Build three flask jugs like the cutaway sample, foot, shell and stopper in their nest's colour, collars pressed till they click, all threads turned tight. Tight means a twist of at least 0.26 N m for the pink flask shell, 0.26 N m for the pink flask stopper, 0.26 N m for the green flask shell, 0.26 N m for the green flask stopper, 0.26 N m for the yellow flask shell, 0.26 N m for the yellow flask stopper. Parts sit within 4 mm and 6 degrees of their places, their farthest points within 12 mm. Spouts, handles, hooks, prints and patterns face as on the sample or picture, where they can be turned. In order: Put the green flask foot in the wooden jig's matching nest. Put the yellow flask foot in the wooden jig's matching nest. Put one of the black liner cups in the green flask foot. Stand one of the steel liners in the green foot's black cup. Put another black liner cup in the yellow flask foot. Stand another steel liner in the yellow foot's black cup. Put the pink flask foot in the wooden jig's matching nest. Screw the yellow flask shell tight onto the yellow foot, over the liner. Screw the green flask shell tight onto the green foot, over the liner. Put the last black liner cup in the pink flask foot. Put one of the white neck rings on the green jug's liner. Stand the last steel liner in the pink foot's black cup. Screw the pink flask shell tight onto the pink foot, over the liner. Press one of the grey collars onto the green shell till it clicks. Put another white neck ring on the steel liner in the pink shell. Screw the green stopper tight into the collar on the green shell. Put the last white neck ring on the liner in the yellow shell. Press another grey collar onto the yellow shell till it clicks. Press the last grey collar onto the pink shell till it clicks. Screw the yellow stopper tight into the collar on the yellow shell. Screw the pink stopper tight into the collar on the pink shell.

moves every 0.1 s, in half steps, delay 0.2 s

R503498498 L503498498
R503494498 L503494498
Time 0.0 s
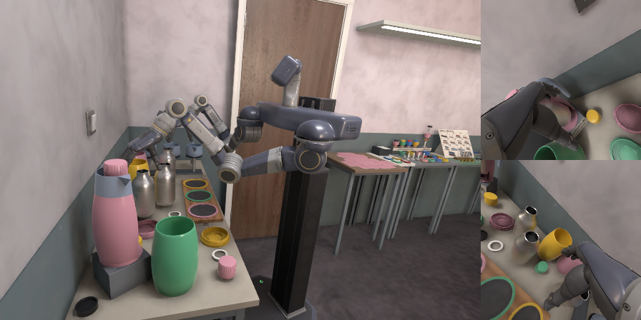C517 R427579584500600500412500453096t515488623i521606624m504606625r487607622l472604602e493588616 L423576455500600500589500546096t515512623i521394624m504394625r487393622l472396602e498580483

R502484499e500486500 L502486499e500486500
R503472501e500474500 L503474501e500474500
R504462500e500464500 L504462500e500464500
R504452500e496456500 L504452500e497454499
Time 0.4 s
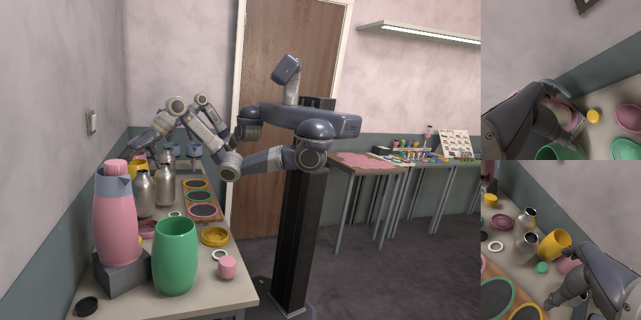C517 R427577584500600500412500453096t515488623i521606624m504606625r487607622l472604602e493586616 L423574455500600500589500546096t515512623i521394624m504394625r487393622l472396602e498578483

R503448498e494452501 L503446498e497450499
R503454498e497458499 L503454498e499456498
R502456499e497458499 L503458498e499458498
R502460499e500460500 L503460498e500460500
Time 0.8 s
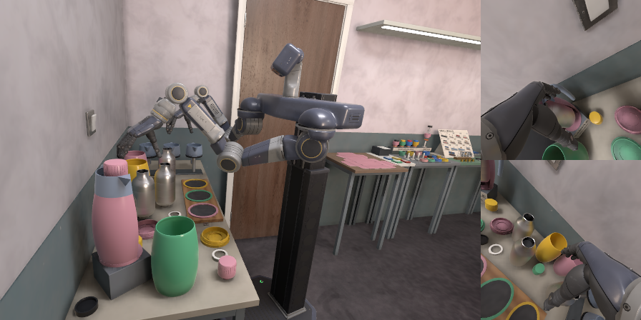C517 R427567584500600500412500453096t515488623i521606624m504606625r487607622l472604602e493577617 L423563455500600500589500546096t515512623i521394624m504394625r487393622l472396602e497569483

R503460498e500462500 L503460498e500460500
R504458500e499462498 L503460501e500460500
R503458498e499460498 L503460501e500460500
R502458499e500460500 L504458500e500458500
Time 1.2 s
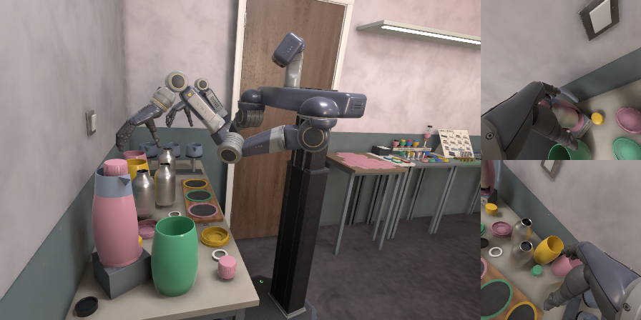C517 R427558584500600500412500453096t515488623i521606624m504606625r487607622l472604602e493568617 L423554455500600500589500546096t515512623i521394624m504394625r487393622l472396602e497560483

R503460501e500460500 L503460498e500460500
R504460500e500462500 L503460498e500460500
R503460498e499462498 L503462498e500462500
R503460498e499462498 L504460500e500460500
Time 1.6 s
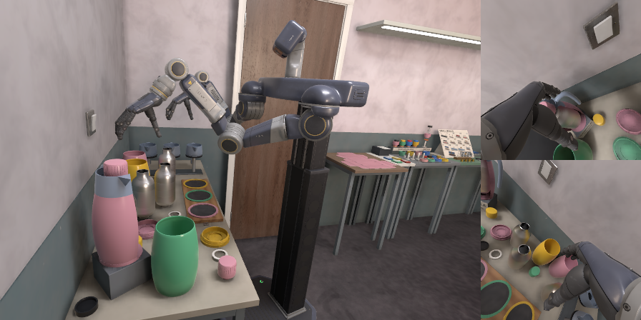C517 R427549585500600500412500453096t515488623i521606624m504606625r487607622l472604602e493559617 L423546455500600500589500546096t515512623i521394624m504394625r487393622l472396602e497551483

R503466498e503466498 L504466500e502464499
R504478500e505476497 L502478499e503474501
R504490500 L502490499
R502496499
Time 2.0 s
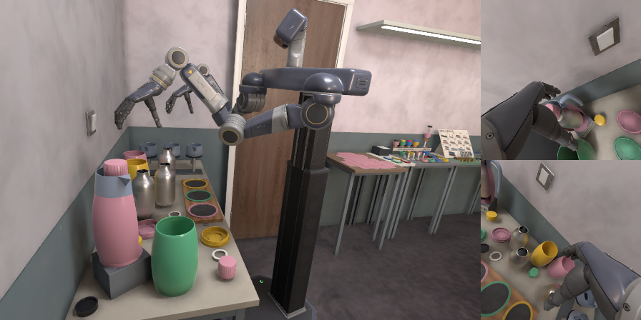C517 R427541584500600500412500453096t515488623i521606624m504606625r487607622l472604602e493550617 L423538455500600500589500546096t515512623i521394624m504394625r487393622l472396602e498542483

hold
hold
hold
hold
